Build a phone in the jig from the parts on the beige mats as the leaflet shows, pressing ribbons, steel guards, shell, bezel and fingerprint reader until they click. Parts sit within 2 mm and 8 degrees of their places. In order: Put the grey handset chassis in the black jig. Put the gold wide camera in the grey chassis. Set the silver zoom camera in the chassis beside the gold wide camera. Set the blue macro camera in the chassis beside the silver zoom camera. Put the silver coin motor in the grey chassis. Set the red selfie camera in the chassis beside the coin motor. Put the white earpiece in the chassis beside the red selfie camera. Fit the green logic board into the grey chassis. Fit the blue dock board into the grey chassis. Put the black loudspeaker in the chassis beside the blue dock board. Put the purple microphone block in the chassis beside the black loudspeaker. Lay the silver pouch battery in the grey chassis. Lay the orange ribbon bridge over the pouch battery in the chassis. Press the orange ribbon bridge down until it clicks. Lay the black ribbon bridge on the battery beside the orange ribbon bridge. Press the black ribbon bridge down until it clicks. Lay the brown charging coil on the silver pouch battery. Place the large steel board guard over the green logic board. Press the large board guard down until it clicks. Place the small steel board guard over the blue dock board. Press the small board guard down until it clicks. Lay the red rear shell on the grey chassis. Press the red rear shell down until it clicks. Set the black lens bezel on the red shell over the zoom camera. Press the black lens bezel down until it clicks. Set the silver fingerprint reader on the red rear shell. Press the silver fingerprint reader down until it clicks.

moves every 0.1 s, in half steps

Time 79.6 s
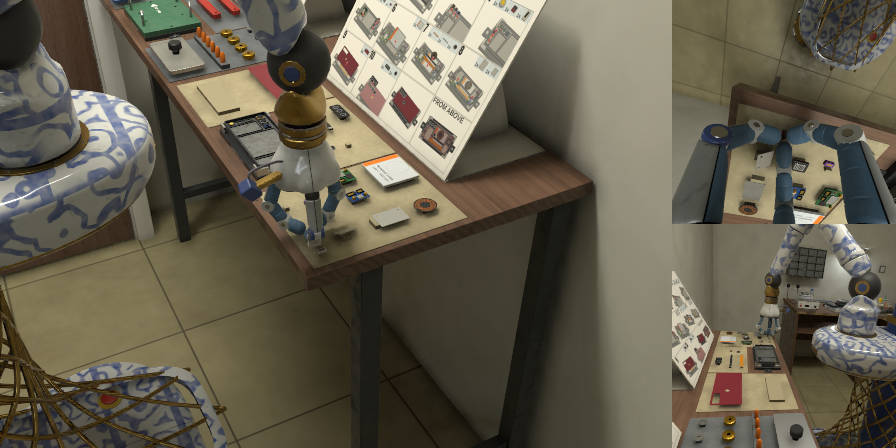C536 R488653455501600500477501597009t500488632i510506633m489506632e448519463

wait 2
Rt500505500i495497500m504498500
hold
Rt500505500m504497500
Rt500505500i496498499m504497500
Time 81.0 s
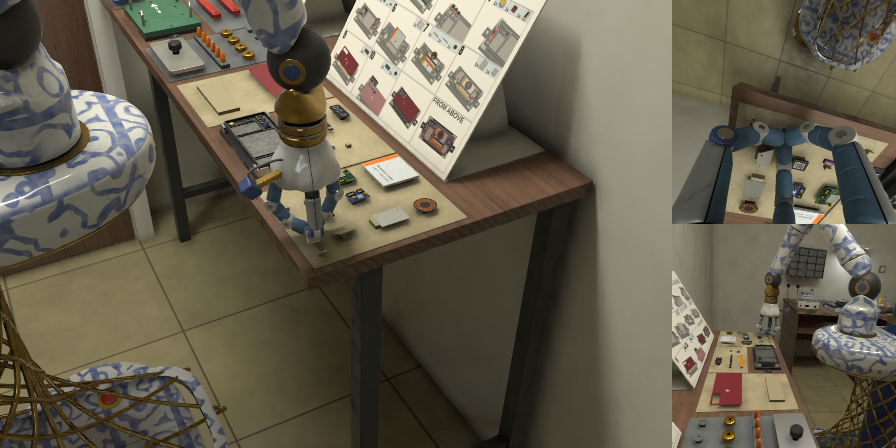C536 R488652455501600500477500597000t500493633i507504633m493504633e447519463

R492476518
R486476533
R480482548499502502500
R475488563
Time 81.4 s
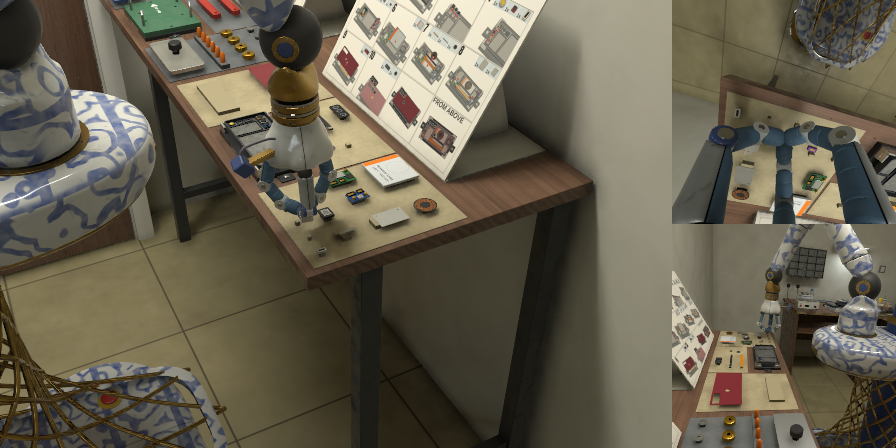C536 R485647461501600499477501597000t500493633i507504633m493504633e443515467

R470492576
R466496586
R465498589500502500500
R463500593
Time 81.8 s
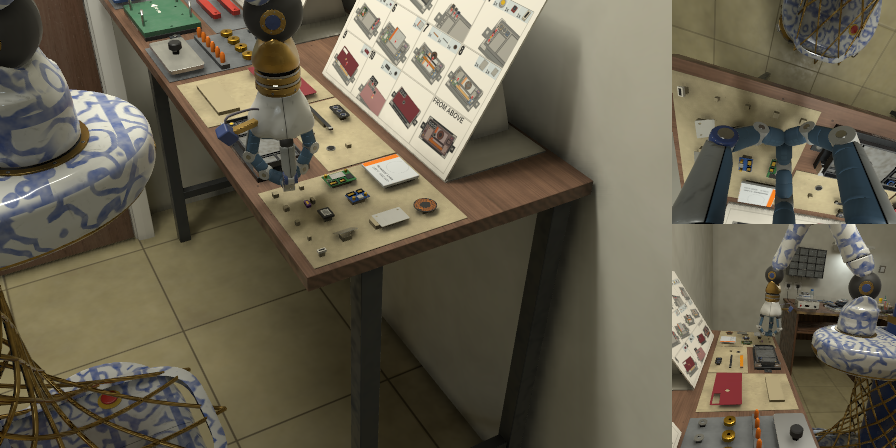C536 R479646478500600499478501598000t500493633i507504633m493504633e439512477

R460500594
R462498595
R460498594502500501500
R460500594
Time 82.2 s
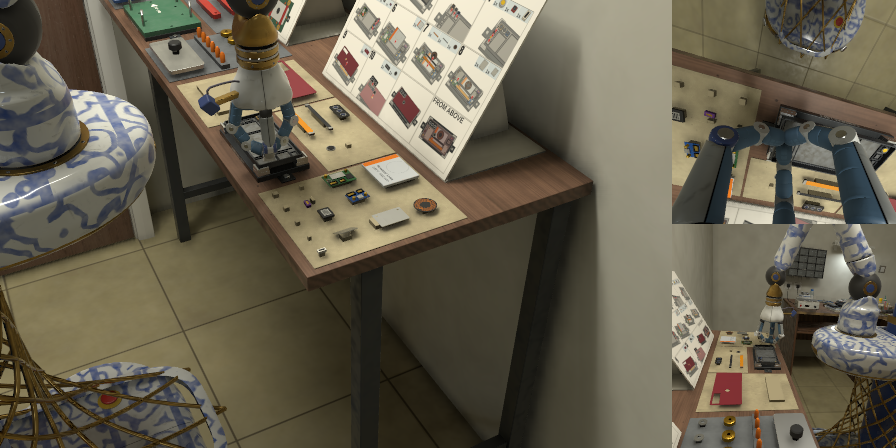C536 R471646498501600499479502598000t500493633i507504633m493504633e435511488

R460500594502502501500
R464500591e476504551
R465500587e477504549
R470502576
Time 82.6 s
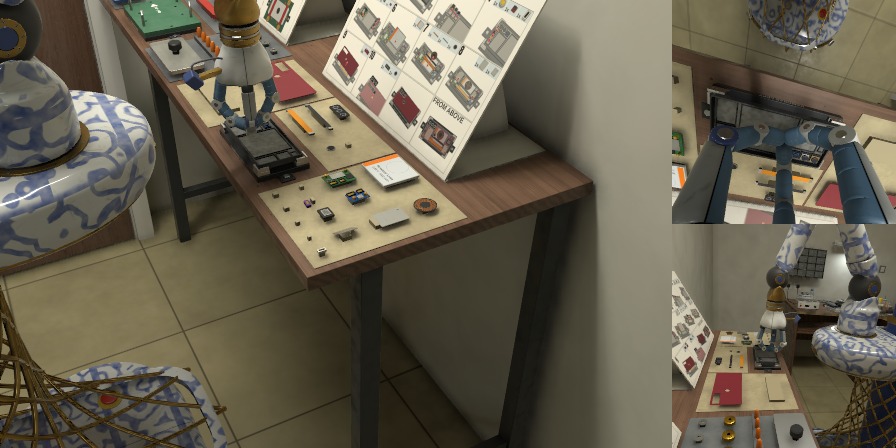C536 R463646517501600499480501598000t500493633i507504633m493504633e430511499

R474504563
R480504548
R487506531502502501500
R493506517
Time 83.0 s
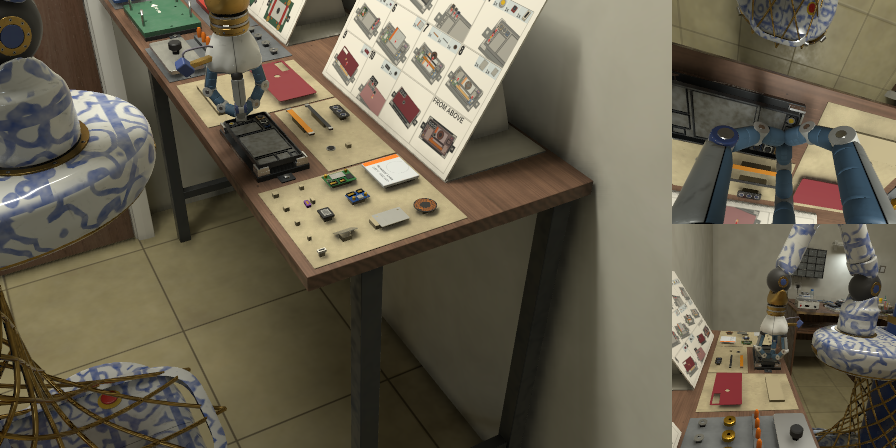C536 R458647528500600499480501598000t500493633i507504633m493504633e428513504

hold
R499500502
hold
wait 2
R500504500
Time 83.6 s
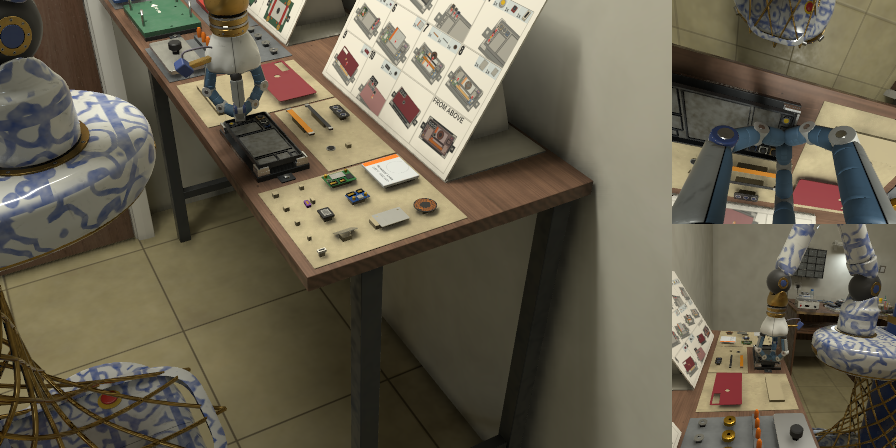C536 R458648529500600499481501598000t500493633i507504633m493504633e428513505

R500508500
R500508500
R500506500
hold
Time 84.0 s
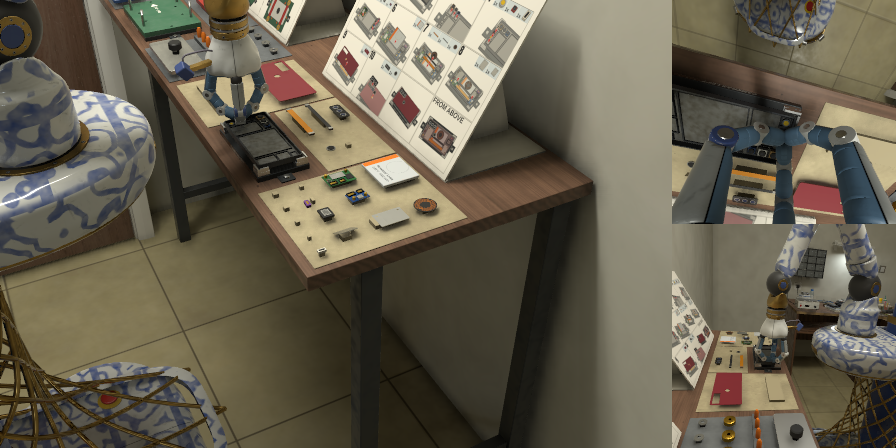C536 R458649529500600499481501598000t500493633i507504633m493504633e429514506

hold
hold
R501500498
R501498498
hold
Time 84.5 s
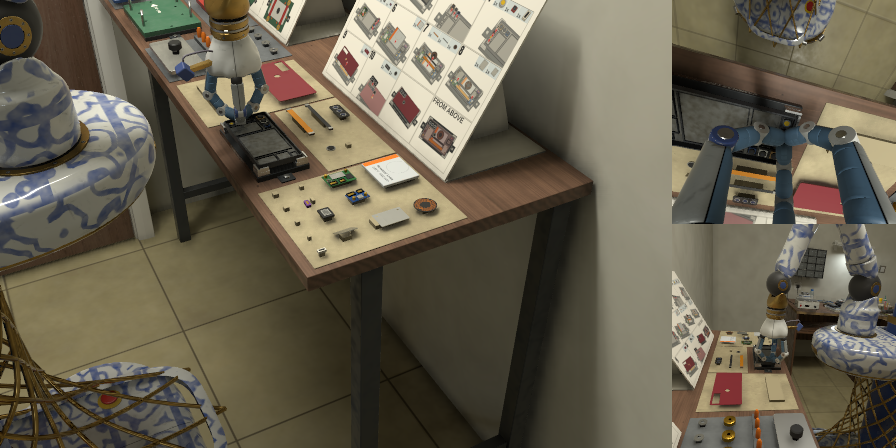C536 R458649529500600500481501598000t500493633i507504633m493504633e429514506

R500502500
hold
hold
Rt500506495i491494493m509495493
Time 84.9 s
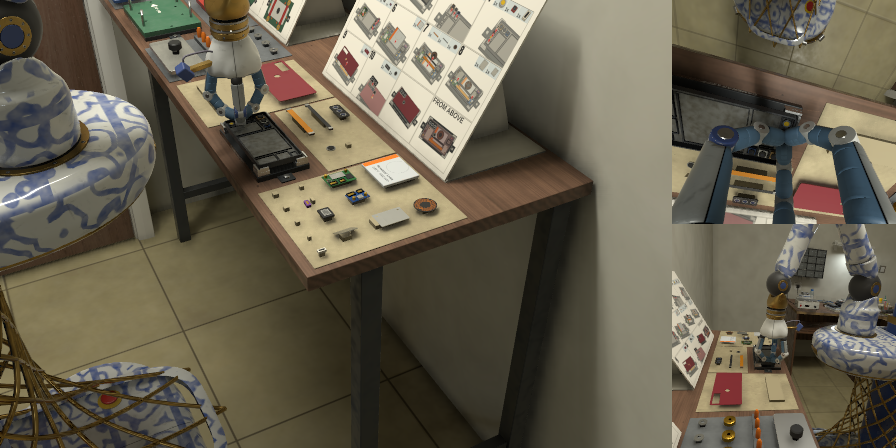C536 R458649529500600499481501598000t500493633i507504633m493504633e429514506

Rt500502499i497498498m503498498
Rt500499500i501500500m499500500
Ri501501500m499501500
Rt500498500i503502500m498501500
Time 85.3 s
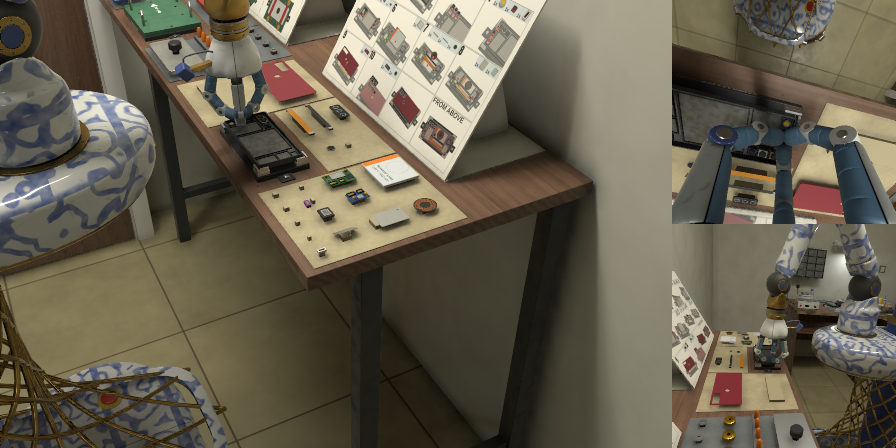C536 R458649529500600499481501598002t500491633i507505633m492505633e429514506

Rt500498500
Rt500498500i503502500m498501500
R500496500t500493500i508504500m494504500
R500492500t500489500i513507500m490506500
Ri509505500
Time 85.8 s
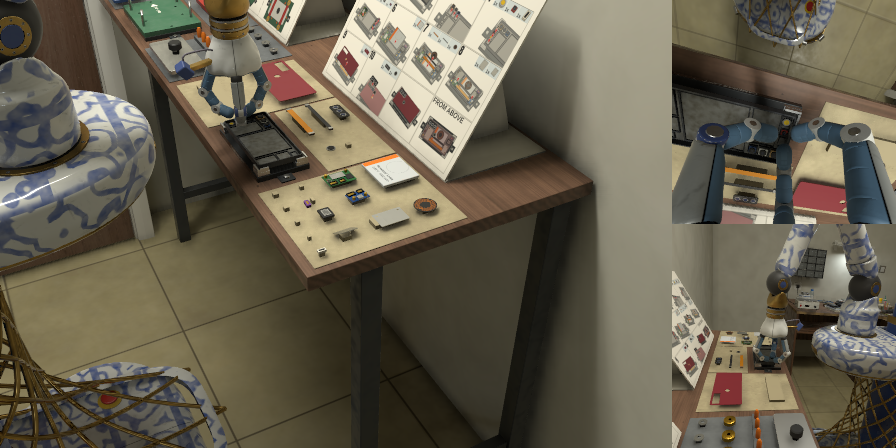C536 R458649529500600499481501598017t500484633i515509633m486508633e429514505

Ri504502500
hold
hold
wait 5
R502490496500504500500
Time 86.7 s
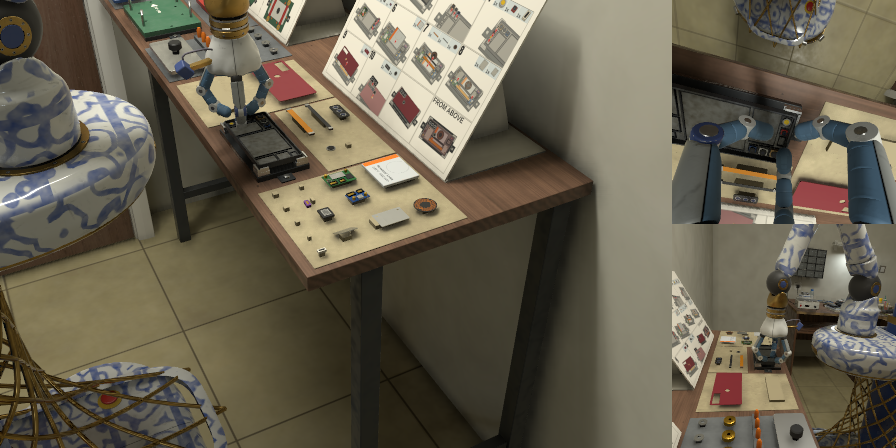C536 R458648529500600499481501598027t500479633i519511633m481511633e429514505

R505482489500510500500
R512482471501516498500
R520486452500518500500t500504500i497499500m503498500
R529490432500520500500t500506500i495498500m505497500
